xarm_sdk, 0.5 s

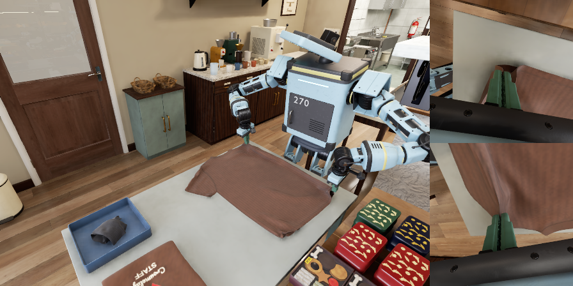R 273 -268 874, -21 1 -98, 98 1 -21, 2. L 283 313 876, -21 -1 -98, 98 0 -21, 3. Base. Camera 1288 586 1649, -56 -65 -51, -76 65 0
right.set_servo_cartesian([273.1, -268.2, 873.6, -167.8, -0.6, 90.2])
right.set_gripper_position(17)
left.set_servo_cartesian([283.4, 313.4, 876.4, -167.8, 0.4, 90.0])
left.set_gripper_position(20)
base.move(0.0, 0.0, 0.0)

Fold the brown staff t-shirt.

right.set_servo_cartesian([302.8, -269.6, 861.6, -163.7, -0.2, 90.1])
right.set_gripper_position(9)
left.set_servo_cartesian([322.7, 311.5, 862.6, -163.2, -0.1, 90.0])
left.set_gripper_position(39)
base.move(0.1, -0.1, 0.0)
